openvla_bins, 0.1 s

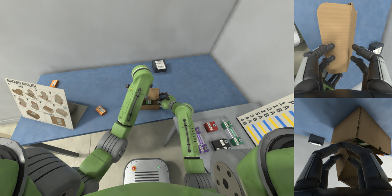R 94 -2 790, -38 -29 88, -79 59 -15, 0, tips 19 -6 142, 18 4 143, -18 7 146, -18 -10 147. L -21 -44 704, -1 17 99, -1 -99 17, 43, tips 18 29 146, 18 -29 146, -18 -29 146, -18 29 147. Base. Head -2 56. Camera 767, 0 -56 -83

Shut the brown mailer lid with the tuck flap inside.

128 128 128 128 128 128 0 128 117 133 128 142 137 128 142 137 128 113 137 128 128 129 128 128 128 86 128 128 128 128 128 128 128 128 128 128 128 128 128 128 128 128 128
